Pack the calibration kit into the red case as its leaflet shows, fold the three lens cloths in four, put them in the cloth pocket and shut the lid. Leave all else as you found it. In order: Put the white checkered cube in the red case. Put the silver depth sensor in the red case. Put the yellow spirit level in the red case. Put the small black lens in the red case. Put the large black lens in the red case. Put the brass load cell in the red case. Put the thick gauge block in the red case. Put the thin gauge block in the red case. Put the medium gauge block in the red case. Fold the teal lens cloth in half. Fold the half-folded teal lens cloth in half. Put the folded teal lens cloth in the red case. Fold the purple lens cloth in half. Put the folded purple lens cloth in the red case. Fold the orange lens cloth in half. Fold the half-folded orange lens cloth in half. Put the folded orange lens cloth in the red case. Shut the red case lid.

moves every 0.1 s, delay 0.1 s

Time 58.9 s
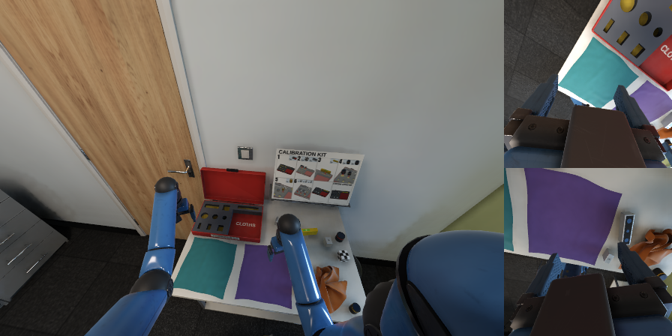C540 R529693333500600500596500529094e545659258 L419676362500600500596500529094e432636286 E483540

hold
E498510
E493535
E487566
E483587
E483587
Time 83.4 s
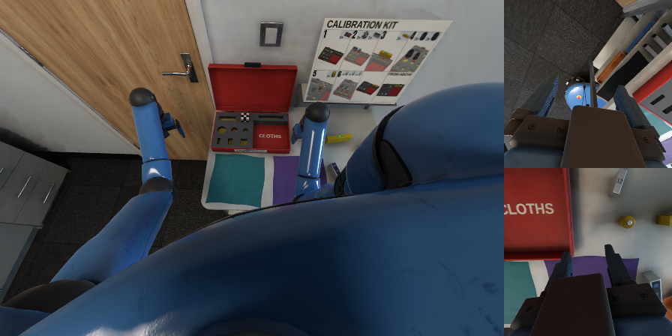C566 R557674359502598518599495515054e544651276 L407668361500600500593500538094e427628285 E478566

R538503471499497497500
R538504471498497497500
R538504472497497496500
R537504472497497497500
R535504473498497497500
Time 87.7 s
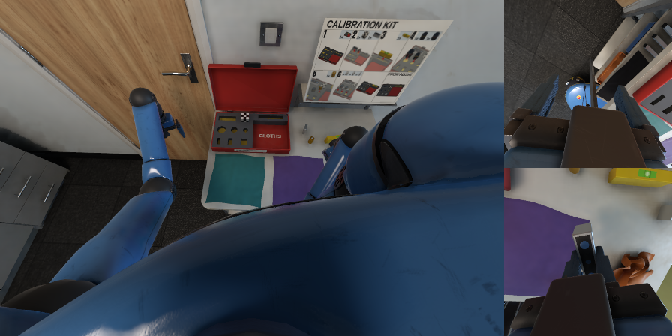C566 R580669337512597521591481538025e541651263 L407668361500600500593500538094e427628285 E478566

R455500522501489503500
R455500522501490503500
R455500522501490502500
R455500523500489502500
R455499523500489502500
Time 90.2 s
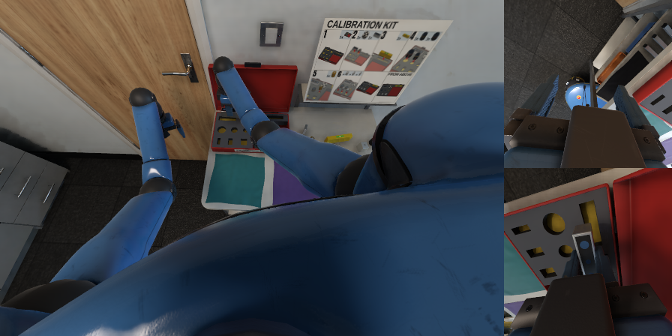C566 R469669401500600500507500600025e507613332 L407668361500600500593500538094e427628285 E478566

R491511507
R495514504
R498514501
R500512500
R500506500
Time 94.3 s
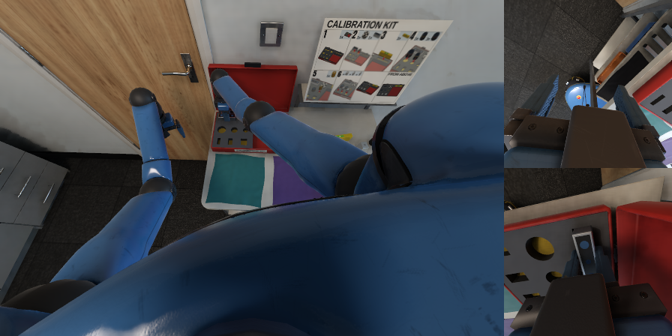C566 R465683404500600500504500600025e503603336 L407668361500600500593500538094e427628285 E478566

hold
hold
hold
hold
hold
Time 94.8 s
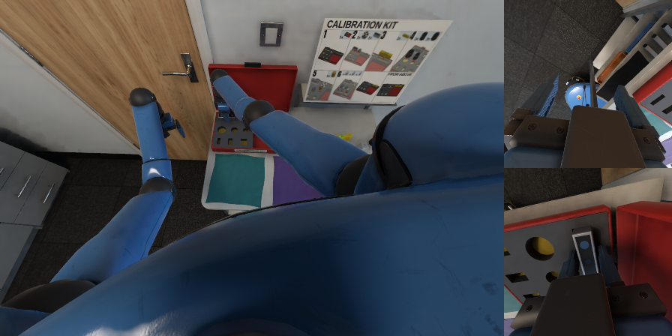C566 R465683404500600500504500600042e503603337 L407668361500600500593500538094e427628285 E478566

hold
hold
R500495499
R500490499
R501485499
R501481499
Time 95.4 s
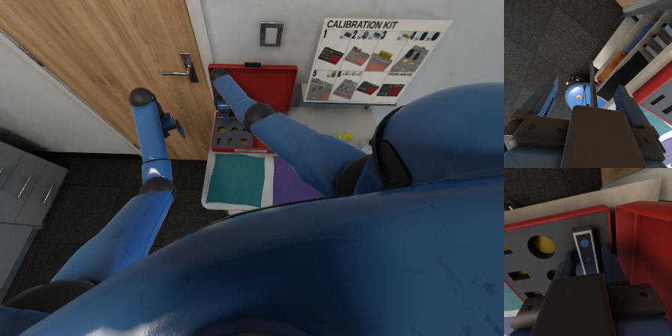C566 R465681403500600500504500600044e503605335 L407668361500600500593500538094e427628285 E478566

R505479498
R510479497
R520485493500499500500
R528492491
R534497489500499500500
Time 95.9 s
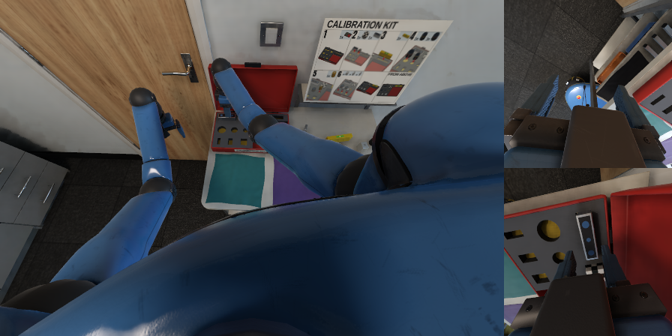C566 R471671401500600501503499600044e510617330 L407668361500600500593500538094e427628285 E478566

R537500488499498500500
R540501486500498500500
R543501486501499500500
R546501486502499501500
R547501486504498501500
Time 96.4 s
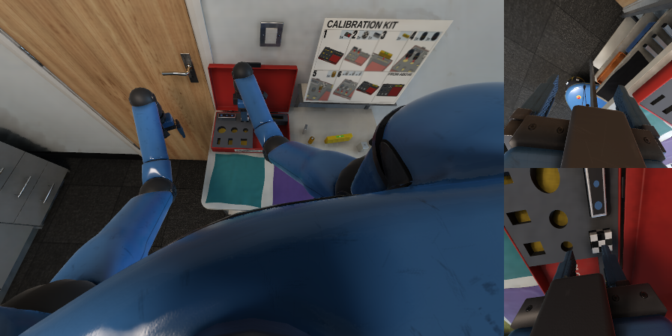C566 R491670395499600502500498600044e520629322 L407668361500600500593500538094e427628285 E478566

R547501487505498501500
R548501488504499500500
R548502489503499499500
R548503489502499499500
R548503489502498499500
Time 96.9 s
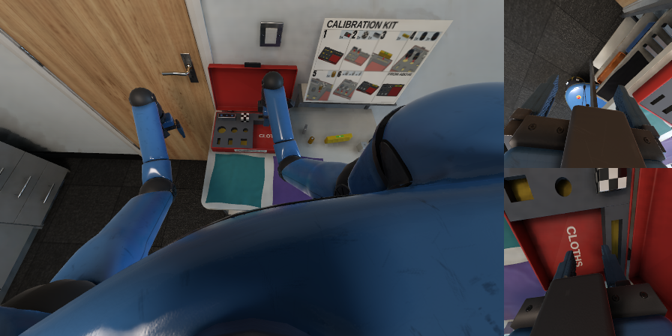C566 R520671388498599510497490599044e536641307 L407668361500600500593500538094e427628285 E478566

R548503490501498498500
R549503491500498498500
R549503492500498498500
R549503493500498498500
R549503494500498498500
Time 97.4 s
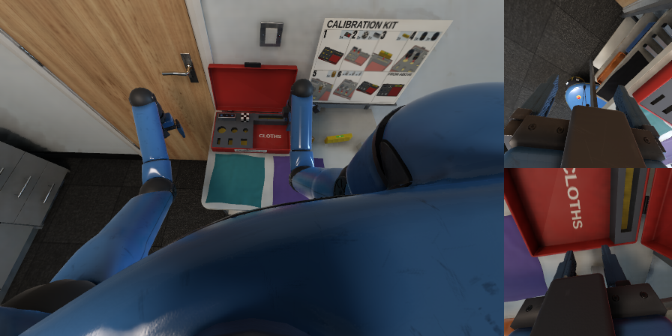C566 R547673383499599511493489599044e545644301 L407668361500600500593500538094e427628285 E478566

R549504494499498498500
R549505494498498498500
R549504494498498498500
R549504495498498498500
R548504495497498499500
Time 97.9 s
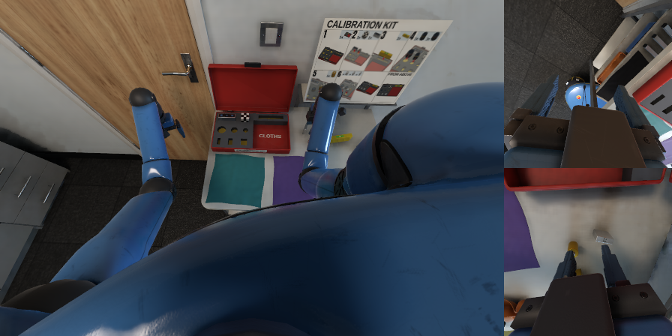C566 R574675379502600509489491599044e553643302 L407668361500600500593500538094e427628285 E478566

R546504494497498500500
R542503495497498500500
R539504495496498500500
R536503496497499500500
R532504497498499501500
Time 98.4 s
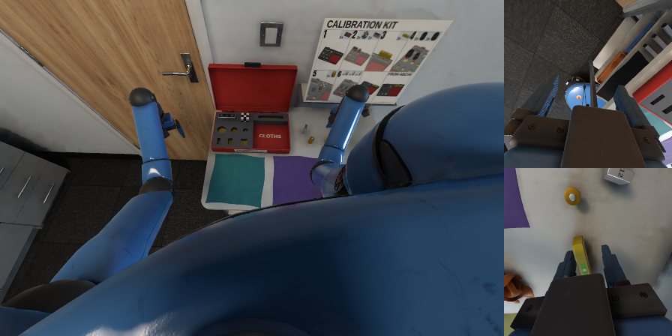C566 R598678377501600502485498599044e563639307 L407668361500600500593500538094e427628285 E478566

R525510497498499501500
R518515498499499500500
R510518499
R503518499
R500516499
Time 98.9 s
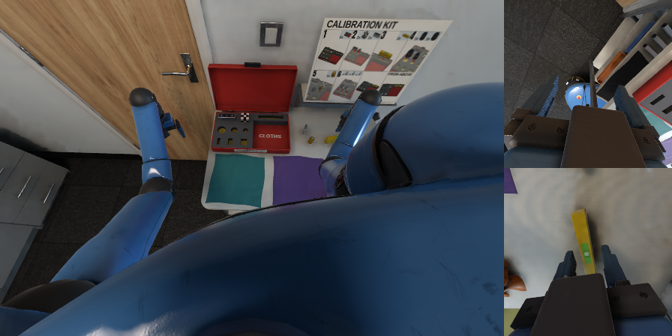C566 R608685376499600500483500599044e567638308 L407668361500600500593500538094e427628285 E478566

R499513500
R500507500500500500500
hold
hold
hold
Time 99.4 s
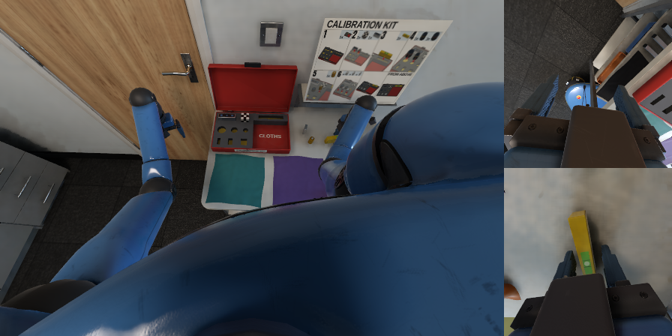C566 R608690376500600500483500599044e567638307 L407668361500600500593500538094e427628285 E478566

R499500500
hold
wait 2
R500497499
R499495499
R499496499
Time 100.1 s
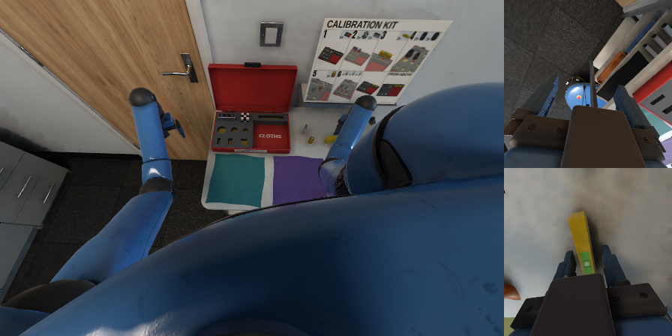C566 R608689376500600500484500599044e567638307 L407668361500600500593500538094e427628285 E478566

hold
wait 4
R501499500
hold
hold
hold
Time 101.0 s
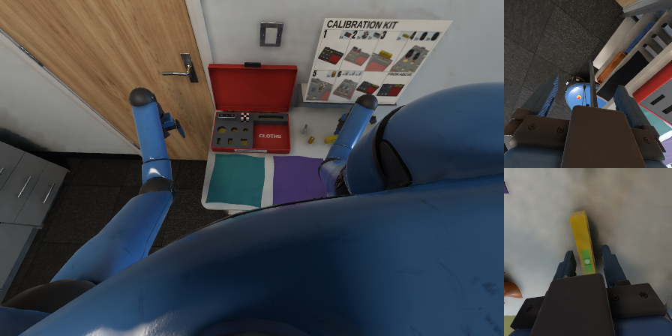C566 R608689375500600500484500599044e567638307 L407668361500600500593500538094e427628285 E478566

R501500499500500500467
hold
R500500500
hold
hold
hold
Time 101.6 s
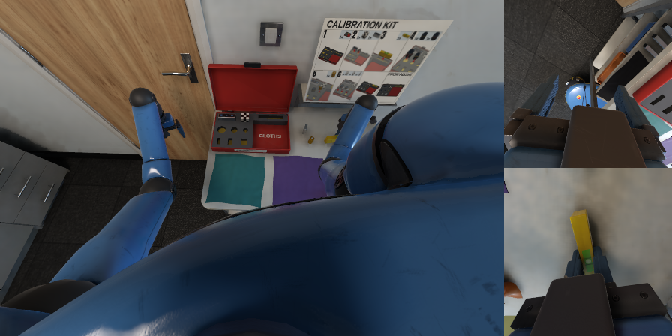C566 R608689375500600500484500599019e567638307 L407668361500600500593500538094e427628285 E478566

hold
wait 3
R500493499
R500486500
R500481500501500499500
R499477500502500499500
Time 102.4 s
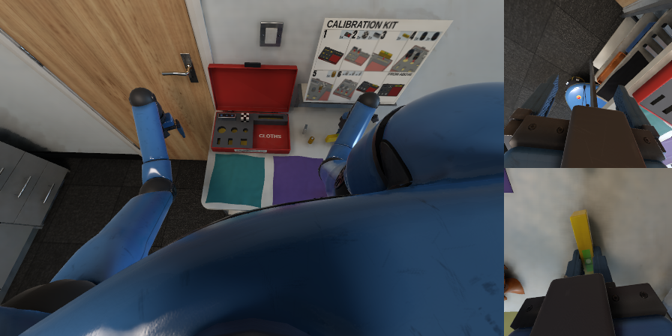C566 R608684375500600501483499599019e567638307 L407668361500600500593500538094e427628285 E478566

R496473501503500498500
R491472502504500498500
R478478504504501498500
R465487505503503499500
R457494506503504500500
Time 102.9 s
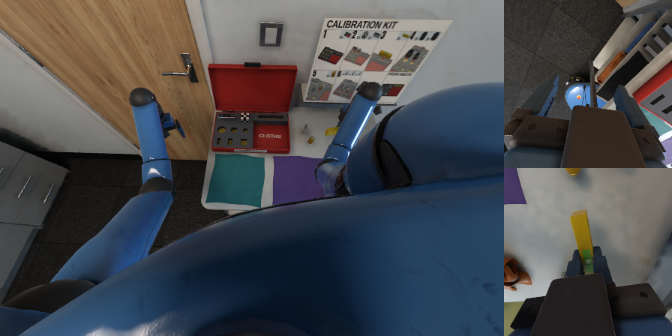C566 R599672377504600508486493599019e562640306 L407668361500600500593500538094e427628285 E478566

R453498507503503501500
R452499507502503501500
R453499506501503501500
R452500506501503502500
R452500507502503502500
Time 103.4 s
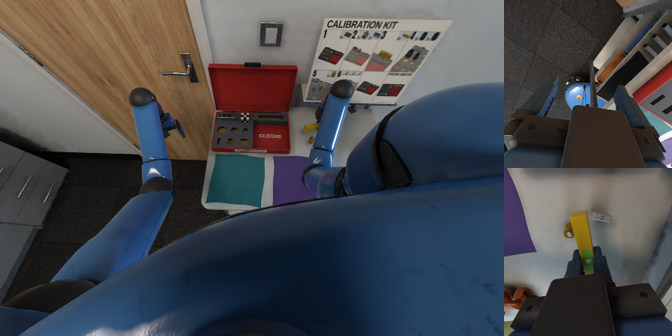C566 R572671381503599511492489599019e552643303 L407668361500600500593500538094e427628285 E478566

R452499507501503502500
R452499507500503502500
R453499509500504502500
R453500510500504502500
R454500513499503502500
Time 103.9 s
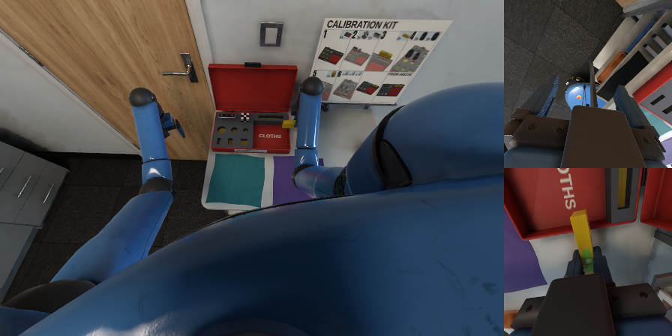C566 R546671385501599512499488599019e543643305 L407668361500600500593500538094e427628285 E478566

R456499516498503502500
R461499521497502502500
R467500524497501501500
R477500526495500500500
R485501527495500500500
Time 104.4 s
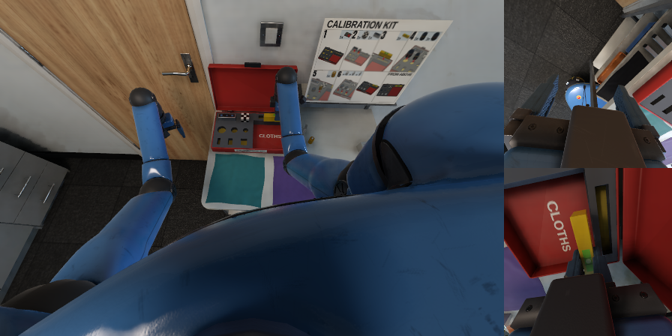C566 R526672397500600504502496600019e536635318 L407668361500600500593500538094e427628285 E478566

R490504523496501500500
R492509517
R496512509
R499512503500500501500
R500507500
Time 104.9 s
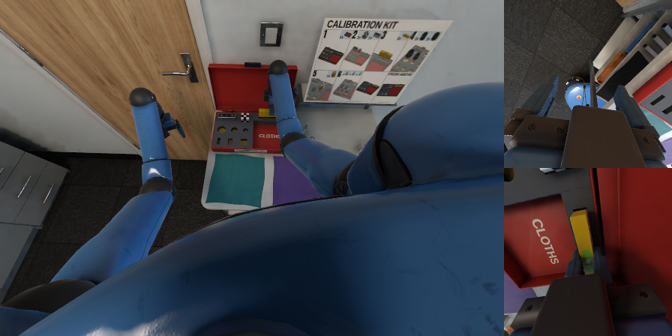C566 R523677405500600500503500600019e534628327 L407668361500600500593500538094e427628285 E478566

hold
R501500499
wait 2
R500499500
hold
R499500499
R499501499
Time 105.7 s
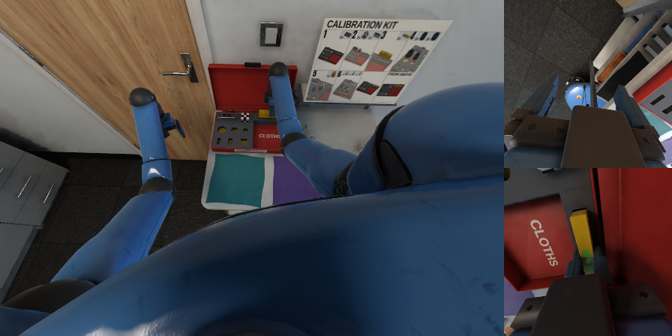C566 R523678405499600500503500600019e534628327 L407668361500600500593500538094e427628285 E478566

R500502499
R500502500
R500503500
R500503500
R500504500
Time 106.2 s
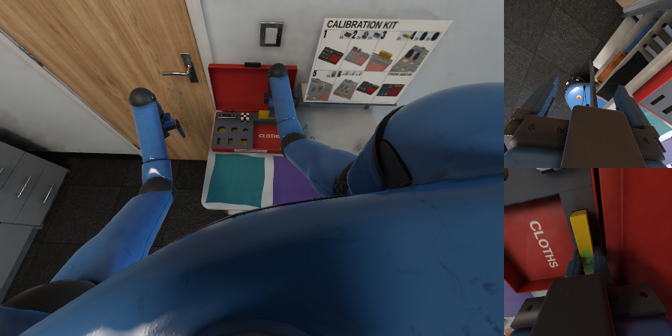C566 R522679405499600500503500600019e534628326 L407668361500600500593500538094e427628285 E478566

R500504500
R500504499
R500504499
R500504500
R500503500
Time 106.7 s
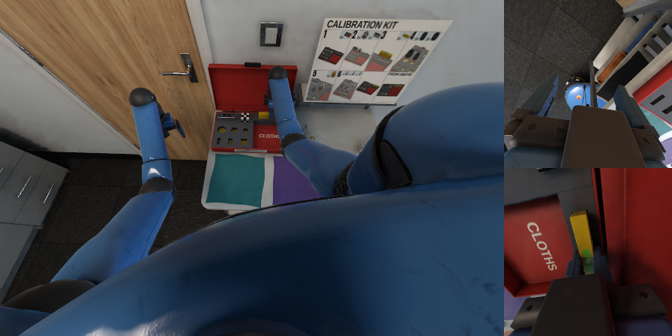C566 R522682405499600500503500600019e534628326 L407668361500600500593500538094e427628285 E478566

R500502500
hold
R500501500
R500501500
R500501499
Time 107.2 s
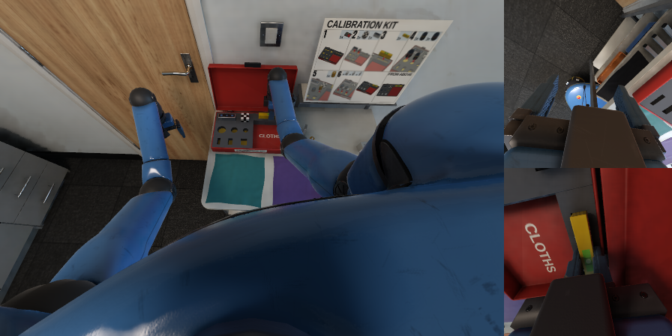C566 R522683405500600500503500600019e534628326 L407668361500600500593500538094e427628285 E478566

R500502499
hold
hold
R500500500500500500500
hold
hold
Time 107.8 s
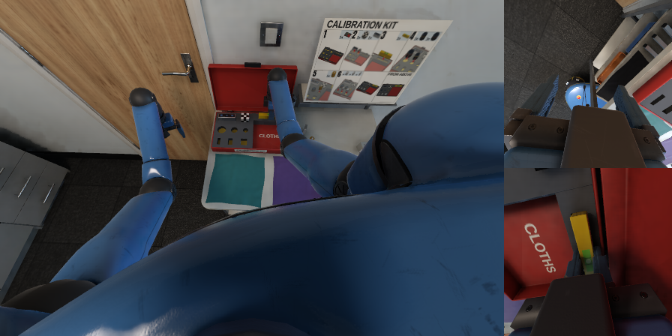C566 R522683405500600500503500600019e534629326 L407668361500600500593500538094e427628285 E478566

hold
R500499500
hold
hold
hold
R500500500500500500515
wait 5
R500499499
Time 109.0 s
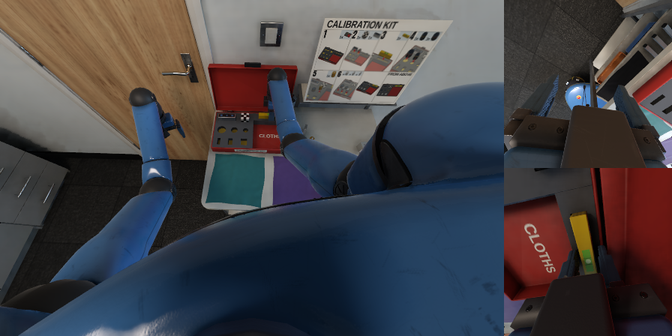C566 R522683405500600500503500600034e534628326 L407668361500600500593500538094e427628285 E478566

hold
hold
R500499500500500500516
R500496500
R500492500
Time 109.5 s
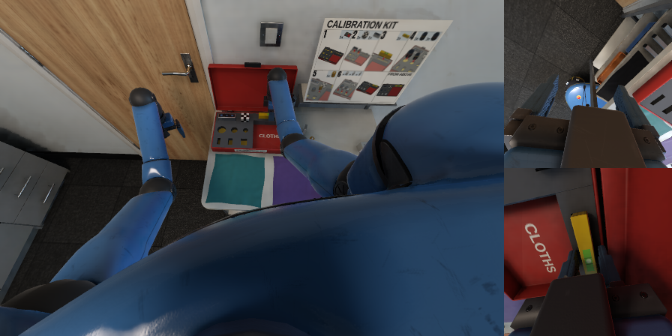C566 R522683405500600500503500600034e534629326 L407668361500600500593500538094e427628285 E478566

R500487499
R501483499
R501481498501500500500
R502480495502500500500
R505483488503502500500
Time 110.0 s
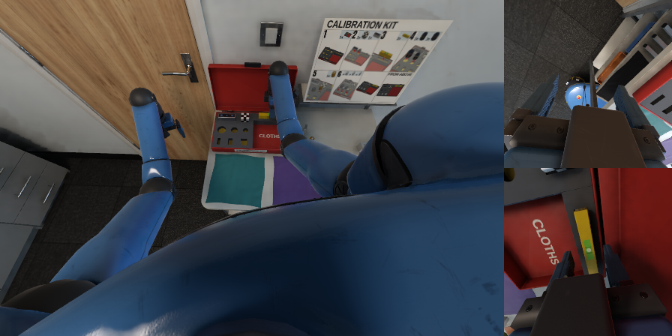C566 R523673404500600502503498600050e534629325 L407668361500600500593500538094e427628285 E478566

R509487482505504501500
R512492476506505501500
R513496473506505501500
R515499471506506501500
R518500469505506501500
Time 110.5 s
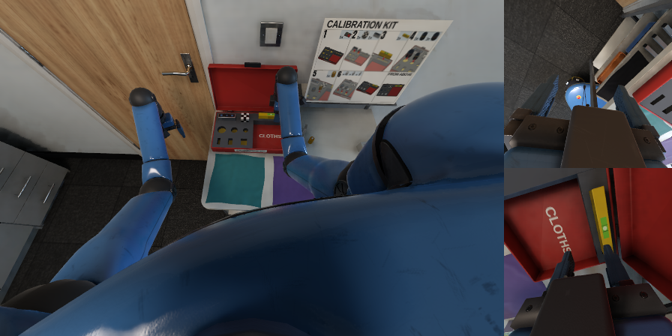C566 R529669391499599514513487598050e538640309 L407668361500600500593500538094e427628285 E478566

R524500469504506500500
R529499471503506500500
R534500472502506500500
R537500473502508499500
R539500475502512499500
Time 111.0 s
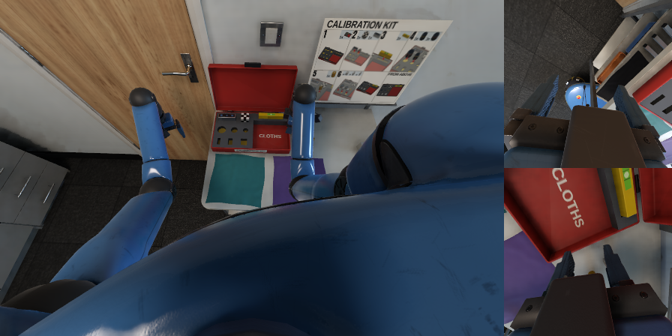C566 R546669375501598520525480595050e543647292 L407668361500600500593500538094e427628285 E478566

R540500476501515500500
R541500477500516501500
R542500478500516500500
R543501479500515500500
R544501479500514500500
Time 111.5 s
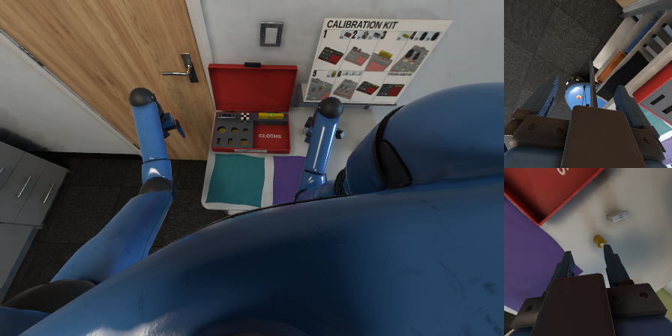C566 R569669363506598521552479583050e547650283 L407668361500600500593500538094e427628285 E478566

R545500479500513499500
R544500480500513499500
R544501480499514499500
R544501479499514499500
R543500477500514500500
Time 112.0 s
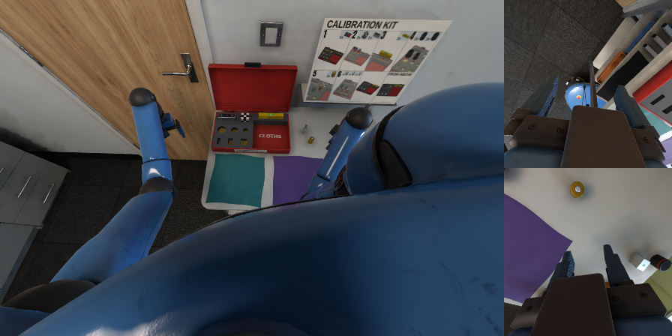C566 R594670351511598518571479567050e551650280 L407668361500600500593500538094e427628285 E478566

R542500476500514500500
R542501475499515500500
R541501474499516500500
R539501472499515500500
R538501470499514500500
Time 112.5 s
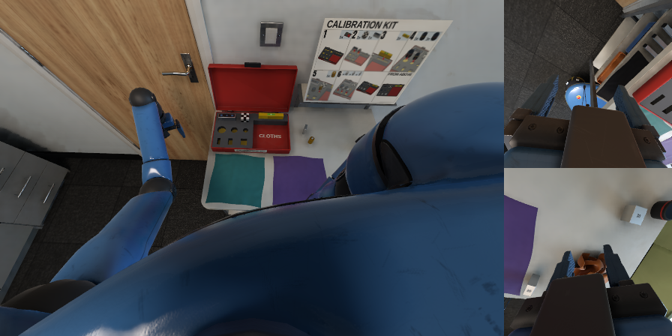C566 R616670337514598514587481544050e556649280 L407668361500600500593500538094e427628285 E478566

R537502468499514501500
R534502466499514501500
R531502463499515501500
R528502461499515500500
R524502461499515501500
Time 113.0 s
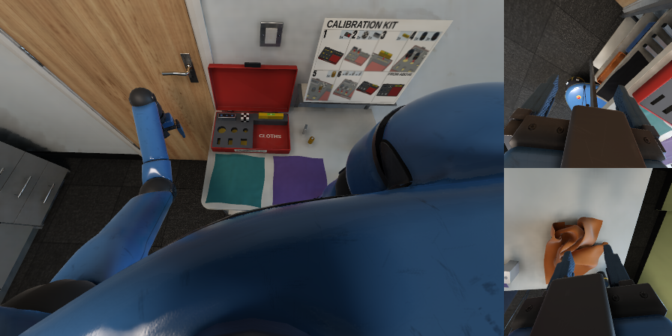C566 R633671319515598510596483522050e561648278 L407668361500600500593500538094e427628285 E478566

R521502462499515501500
R519502464500514501500
R517503466500513501500
R515503470499512501500
R513504475499511501500
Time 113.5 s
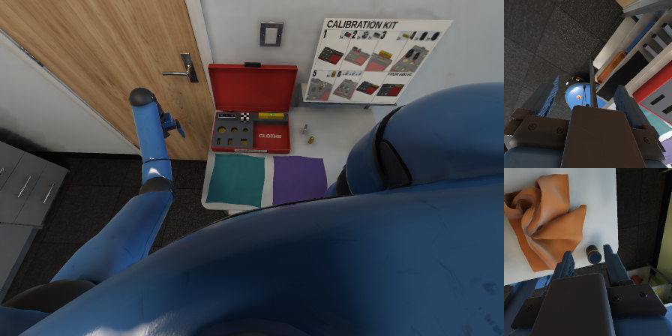C566 R644673298514599505599486493050e566648274 L407668361500600500593500538094e427628285 E478566

R509510482499507502500
R505516487499503504500
R502518493498501506500
R499518497498501507500
R498518499498500507500
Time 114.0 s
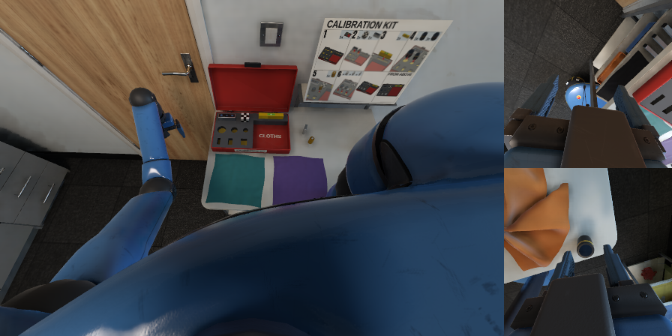C566 R647681292506600501599495486050e570647273 L407668361500600500593500538094e427628285 E478566

R499517500499500505500
R499514500499500503500
R499511500
R500506500
hold
